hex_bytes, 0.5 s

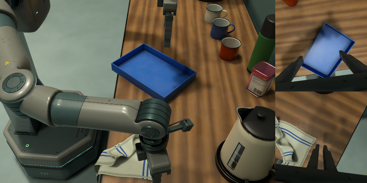R 47 731 398, 6 100 2, 20 1 -98, 14. L 114 629 958, 0 100 0, -8 0 -100, 128. Camera 1624, 0 70 71, 100 0 0

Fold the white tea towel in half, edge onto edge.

6E54B89377FC76E46AFDD7FF801800800800800000
